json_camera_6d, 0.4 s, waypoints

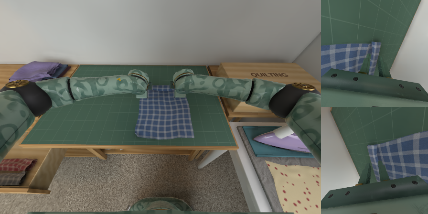R 88 -106 638, 0 -8 100, -1 100 8, 22. L -82 -102 637, 1 -7 100, 2 -100 -7, 22. Base. Head 0 52. Camera 1284, 0 -62 -78
{"right": {"position": [0.088, -0.106, 0.638], "rotation": [1.000, 0.009, 0.000, -0.009, 0.997, 0.078], "gripper": 0.022}, "left": {"position": [-0.082, -0.102, 0.637], "rotation": [-1.000, -0.017, 0.012, 0.016, -0.997, -0.073], "gripper": 0.022}, "base": [0.000, 0.000, 0.000], "head": [0.002, 0.901]}

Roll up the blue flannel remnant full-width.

{"right": {"position": [0.084, -0.100, 0.619], "rotation": [1.000, 0.009, -0.001, -0.009, 0.993, -0.121], "gripper": 0.033}, "left": {"position": [-0.080, -0.097, 0.618], "rotation": [-1.000, -0.010, 0.012, 0.011, -0.992, 0.125], "gripper": 0.033}, "base": [0.000, 0.000, 0.000], "head": [0.002, 0.902]}
